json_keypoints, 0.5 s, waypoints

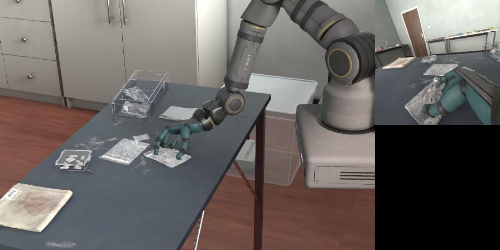R 501 -13 12, 29 77 -57, 94 -35 0, 33, tips 13 8 104, 13 72 105, 5 37 63. Base. Camera 312 1308 754, 9 -89 -45, -100 -9 -3
{"arm": {"points": [466.3, -105.4, 80.6, 476.2, -4.0, 11.8, 525.9, -22.6, 12.0], "thumb": [13.2, 8.5, 104.4], "index": [12.6, 71.9, 105.3], "middle": [5.3, 36.5, 62.5]}, "base": [0.0, 0.0, 0.000]}

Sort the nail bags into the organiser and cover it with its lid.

{"arm": {"points": [466.4, -105.0, 80.1, 481.1, -5.5, 11.2, 521.4, -20.6, 11.4], "thumb": [12.4, 14.5, 104.5], "index": [12.8, 62.8, 105.3], "middle": [5.2, 36.7, 61.7]}}
